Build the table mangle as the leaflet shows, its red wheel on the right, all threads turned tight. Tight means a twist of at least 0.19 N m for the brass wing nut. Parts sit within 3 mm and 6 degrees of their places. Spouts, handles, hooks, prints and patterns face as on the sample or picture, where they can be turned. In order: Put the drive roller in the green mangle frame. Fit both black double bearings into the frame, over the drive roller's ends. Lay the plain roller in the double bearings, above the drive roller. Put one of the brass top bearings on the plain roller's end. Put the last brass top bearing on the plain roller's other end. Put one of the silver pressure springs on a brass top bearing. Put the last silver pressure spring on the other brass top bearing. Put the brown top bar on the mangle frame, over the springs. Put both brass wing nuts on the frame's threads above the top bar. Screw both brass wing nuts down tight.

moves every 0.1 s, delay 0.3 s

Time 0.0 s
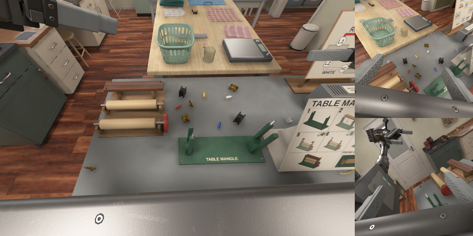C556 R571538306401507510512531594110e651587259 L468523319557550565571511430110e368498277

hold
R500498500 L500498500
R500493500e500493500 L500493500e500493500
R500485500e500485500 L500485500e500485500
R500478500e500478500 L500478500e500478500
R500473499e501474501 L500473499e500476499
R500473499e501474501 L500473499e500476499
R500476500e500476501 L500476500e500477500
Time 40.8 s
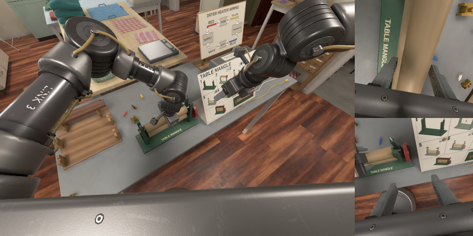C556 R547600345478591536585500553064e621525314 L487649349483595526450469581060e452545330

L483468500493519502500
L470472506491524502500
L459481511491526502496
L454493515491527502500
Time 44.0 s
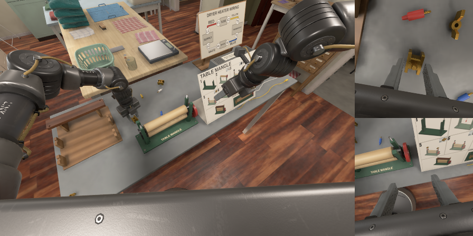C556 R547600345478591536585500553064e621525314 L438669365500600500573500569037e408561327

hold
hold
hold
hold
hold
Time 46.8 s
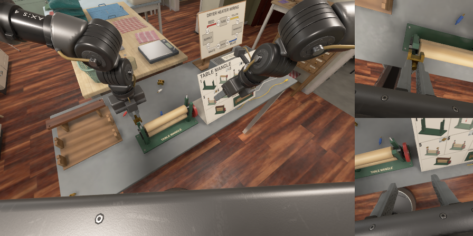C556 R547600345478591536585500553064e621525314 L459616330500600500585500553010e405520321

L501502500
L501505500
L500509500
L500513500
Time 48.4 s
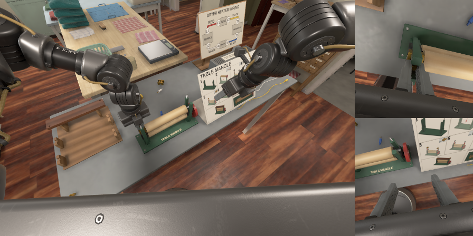C556 R547600345478591536585500553064e621525314 L460638330500600500585500553010e407537326

L500500499500500500514
hold
hold
L500500500
hold
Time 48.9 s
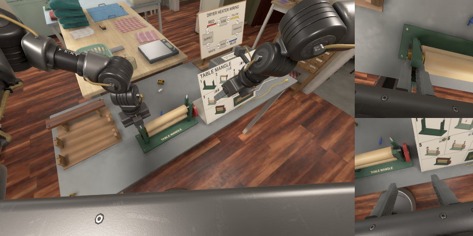C556 R547600345478591536585500553064e621525314 L460638330501600500585499553010e407537326

L500496500
L500492500
L500484500
L499478500
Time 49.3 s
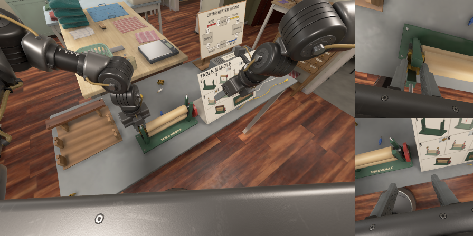C556 R547600345478591536585500553064e621525314 L460639330500600500585499553024e407538326

L495472502
L489469504500500501504
L475472510
L461478514500500500519
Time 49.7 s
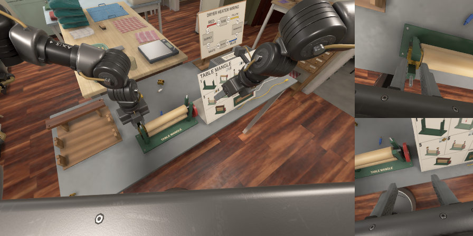C556 R547600345478591536585500553064e621525314 L459632331501600500585499553024e406533325

L447489516e458492477
L441497513500500500511e457497475
L443506509e461504477
L452511503
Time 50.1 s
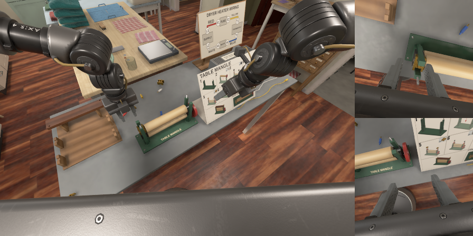C556 R547600345478591536585500553064e621525314 L448621335500600501585500553043e397526320

L466511501
L479508500
L491504501
L497501500
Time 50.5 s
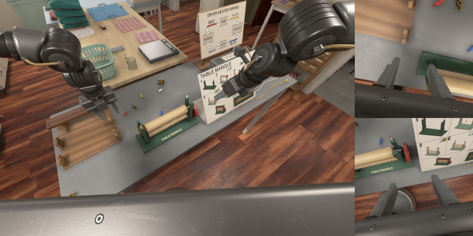C556 R547600345478591536585500553064e621525314 L427624338500600500585500553052e382527311

hold
hold
hold
B500500497
B500500486
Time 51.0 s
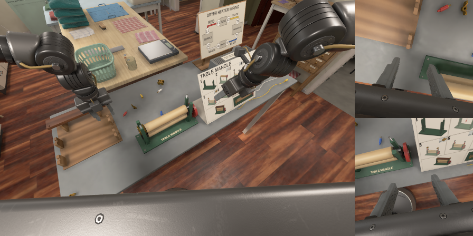C556 R547600345478591536585500553064e621525314 L423626338500600501585500553052e377529308

B500500470
R502500500 L502500501 B500500454
R504500499500501501500 L504499501 B500500442
R504500499 B500500433
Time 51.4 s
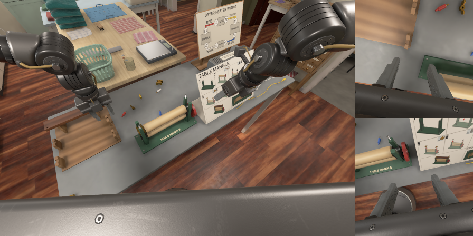C556 R547600345478591536585500553064e621525315 L423626338500600501585500553052e377529307

L502499500 B500500428
B500500426
B501500428
B501500434
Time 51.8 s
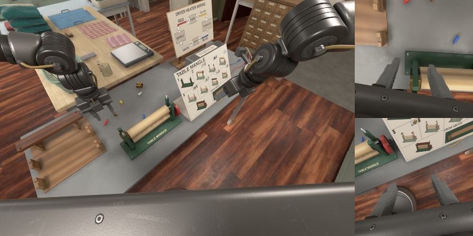C556 R547600345478591536585500552064e619525317 L423625338500600501585500553052e375529305

R500500500 B501500443
B501500454
L499500499 B501500469
R498500500 L498500499 B501500486
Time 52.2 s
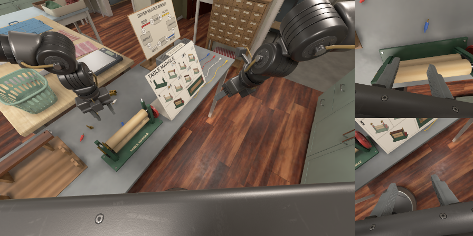C556 R547600345477591536585500553064e619525316 L423625339500600501585500553052e376529306

R496500500 L497500498 B506500499
B518500507
R497500502 B532500509
B544500507
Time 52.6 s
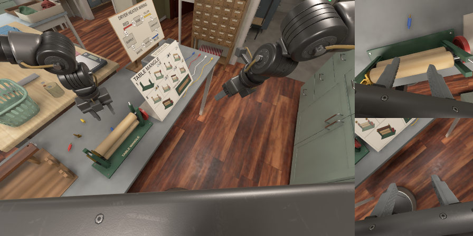C556 R547600345477590536585500553064e621525313 L423625339500600501585500553052e377529309

L501503507 B554500509
L502502505499500500500 B560500513
B562500515
B561500516
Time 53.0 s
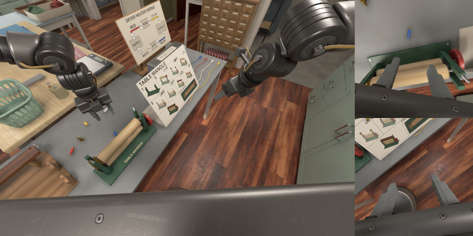C556 R547599346478590536585500552064e622525311 L423625339500600501585499553052e379529307

B555500515
B547500513
B535499510
L501498497 B522499506
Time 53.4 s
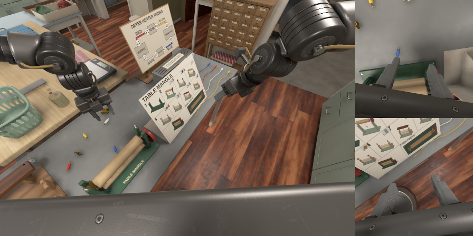C556 R547600345478591536585500553064e622525310 L423626338500600500585500553052e378529306

hold
hold
hold
hold
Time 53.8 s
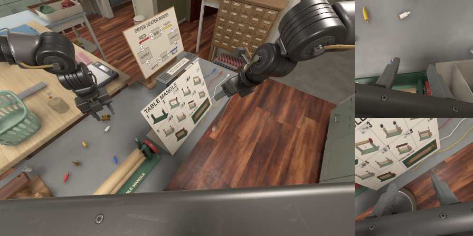C557 R547600345478591535585501553064e621525311 L423626338500600500585500553052e378528306

hold
hold
hold
hold
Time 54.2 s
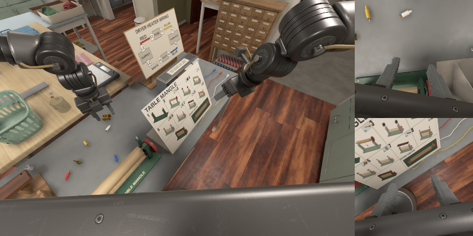C556 R547599346478590536585500553064e621525315 L423625339500600501585500553052e378529309

hold
hold
hold
L498504504500497501500 B500500500
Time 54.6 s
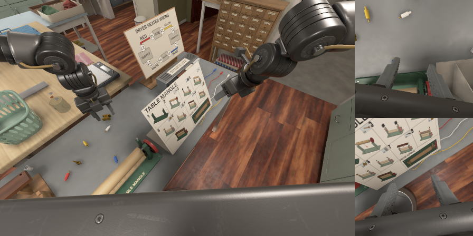C556 R547600345478591536585500553064e621525314 L423626338500600500585500553052e377529308

L496507507500493502500
L492513512499487505500
L489519517499481507500
L486525522500477509500
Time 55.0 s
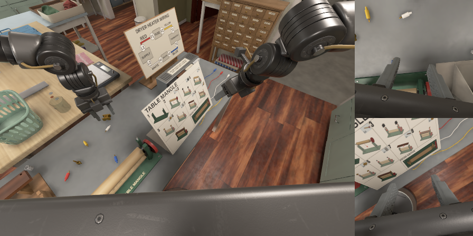C556 R547600345478591536585500553064e621525314 L423626339499600500583500555052e378529308

L485527525501474510500
L484528526502473511500
L484528526503473511500
L483528526504473511500
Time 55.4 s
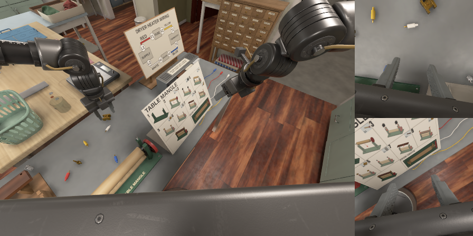C556 R547600345478591536585500552064e621525314 L418634347489599498565508575052e383534314

L483527526505473511500
L483527526506473512500
L484527526507474512500
L486526524508476512500
